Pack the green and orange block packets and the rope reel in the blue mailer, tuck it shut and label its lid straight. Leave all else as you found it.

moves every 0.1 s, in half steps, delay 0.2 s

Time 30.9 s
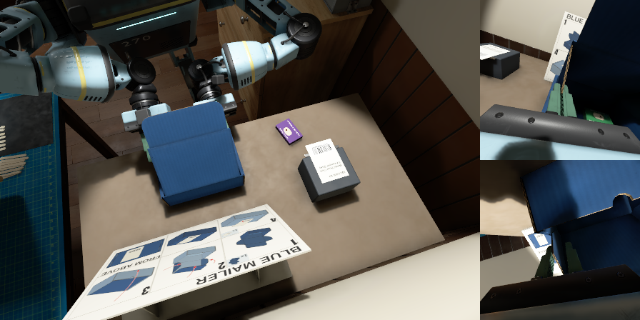C566 R448657320523542412597493522022e374595339 L493659332536513408407494463002e544643410

R480470525501492510540e474470512
R458454488504474523540e398472514
R441440459506462534540e336486515
R434436451506458537540e328496530
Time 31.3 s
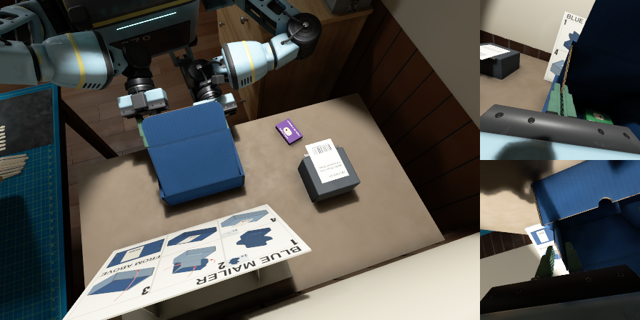C566 R444651326525543413596498527032e365590342 L493659332536513408407494463002e544643410

R447436454504456536540e355496543
R468436454504458536536e402494542
R491436450506460534500e448492529
R522434446505466530500e499502498
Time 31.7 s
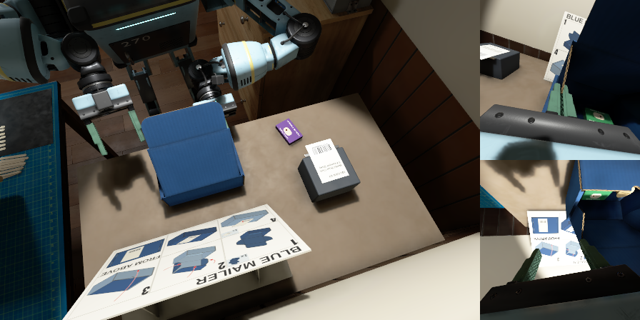C566 R431637316537556426581520555090e334589349 L493659332536513408407494463002e544643410

R551434448502470527500e542512472
R572450461502470527500e574516460
R582462479504466529500e591518459
R578482499506460534500e591522464
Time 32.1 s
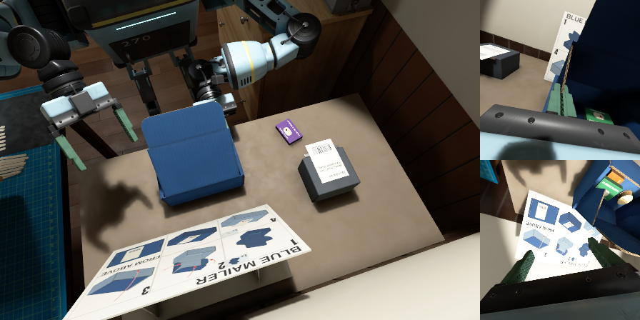C566 R438623305541567438559533574104e341591346 L493659332536513408407494463002e544643410

R571496515506454540500e590510478
R566508528504452541500e590492494
R568512536506452540500
R569514541506452540500
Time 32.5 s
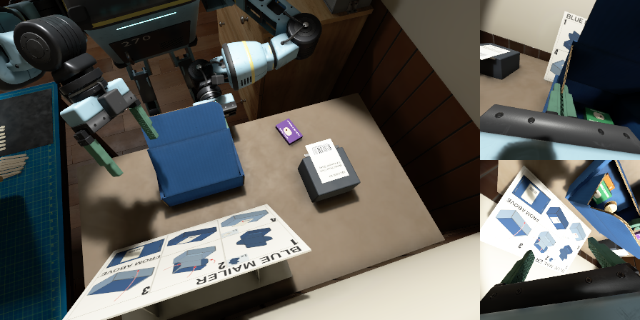C566 R454620306537581454523540589104e361592341 L493659332536513408407494463002e544643410

R562518541506454540500
R542526543508466530500
R521536543509480519500
R501548538513490512500
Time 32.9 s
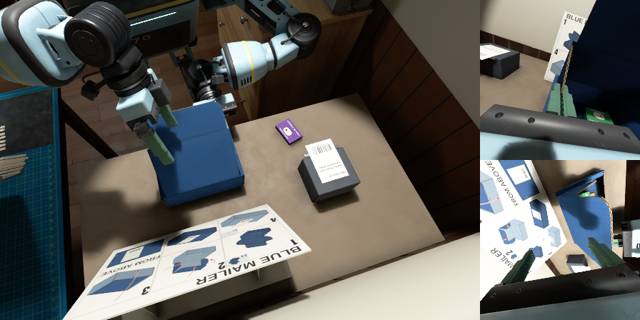C566 R468623315525592470480535591104e382591343 L493659332536513408407494463002e544643410

R495560534521496509500
R494568518525500508500
R498572507528500508500 L502496499501500502500
R502574496532500509500e525540489
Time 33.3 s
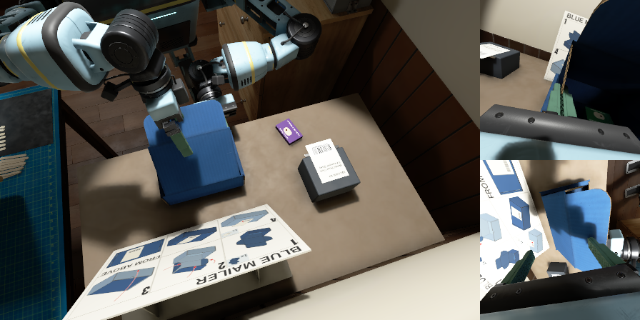C566 R469634323518597483470522593104e384597340 L493660332536513408407494463003e544643410

R504570489533502511500e530538495
R504564486529502509500
R502554487525500508462
R501534492514500504500
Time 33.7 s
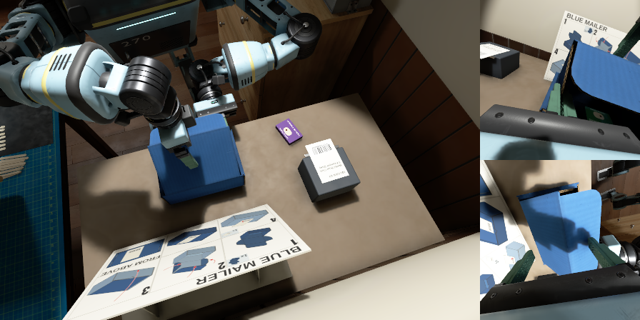C566 R469647322510599507470496595104e391605339 L493660332536513408407493463003e544643410

hold
hold
hold
hold
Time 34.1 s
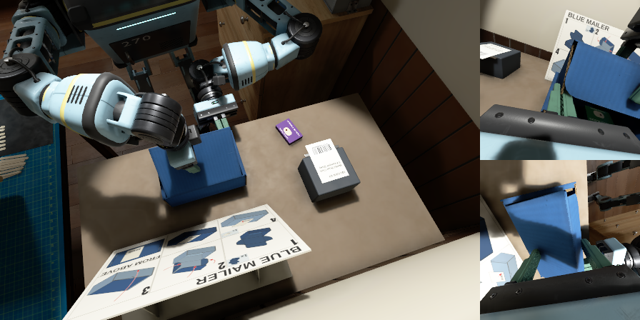C566 R470652321508598516470487594073e393608339 L494660332537515408408493462003e544643410

hold
R499508498500502500495
hold
hold
hold
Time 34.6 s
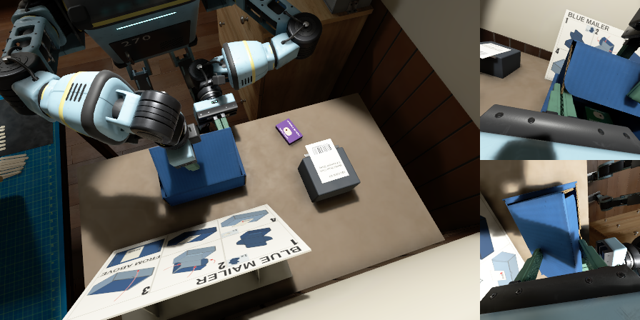C566 R470652321508598516470487594070e393608339 L494660332537514408408493462002e544643410

hold
R500504497 L497498500497500500520
R502502499 L495498504
L488494529
L479492555e499500498
R500506500 L475492569e496500495
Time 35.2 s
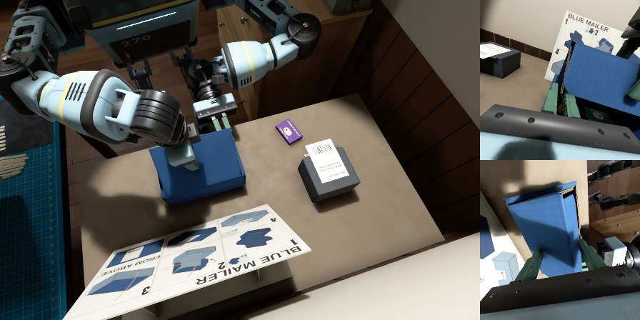C566 R470652321508598516470487595068e393608339 L493659333537513408408493462022e544643410

R500506500499502498500 L481494564503502495522e499498498
R498514504486502496500 L520500536514508477500e528476529
R498524510472502492500 L563504506524514458500e556450565
R496530511467502489500 L584508493529516448500e565440584
